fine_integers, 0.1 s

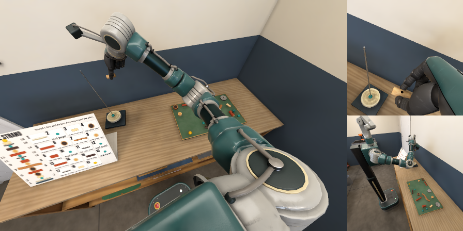R 627 3 380, 3 38 -93, 99 -11 -1, 4, tips 16 34 125, 16 60 126, 7 44 68, -10 41 61, -21 40 55. Base. Head -28 55. Camera 119 -36 687, 51 -27 -82, -46 -89 0
62728,263,38013,-21214,-19031,-4077,351,1606,3350,12472,1586,5985,12623,664,4418,6838,-1025,4083,6058,-2145,4038,5493,0,0,0,-4814,9553

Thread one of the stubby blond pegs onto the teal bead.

65164,3807,41559,-20098,-20065,-4017,0,1684,3959,12305,1659,5301,12371,659,4411,6819,-1046,4107,6051,-2098,4033,5472,-7,-9,0,-4804,9551
